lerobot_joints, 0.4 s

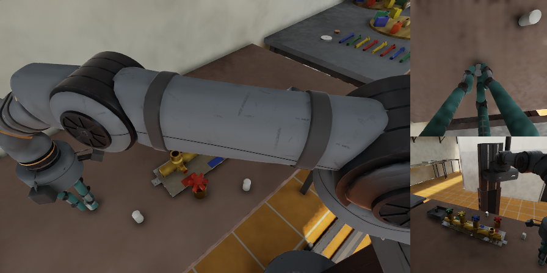R joints 15 -5 81 36 -21 73 -103, 726 -127 36, 3 -1 -100, -96 28 -3, 19. Torso joints 816. Base. Camera 364 92 552, 10 -67 -74, -99 -9 -6
{"j1.pos": 14.5, "j2.pos": -5.0, "j3.pos": 80.8, "j4.pos": 36.0, "j5.pos": -20.6, "j6.pos": 72.5, "j7.pos": -103.0, "grip.pos": 15, "t1.pos": 815.8, "forward.pos": 0.0, "left.pos": 0.0, "turn_left.pos": 0.0}

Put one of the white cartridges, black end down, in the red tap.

{"j1.pos": 14.6, "j2.pos": -5.1, "j3.pos": 80.4, "j4.pos": 36.4, "j5.pos": -20.6, "j6.pos": 72.5, "j7.pos": -103.0, "grip.pos": 0, "t1.pos": 815.8, "forward.pos": -0.1, "left.pos": -0.1, "turn_left.pos": 0.0}
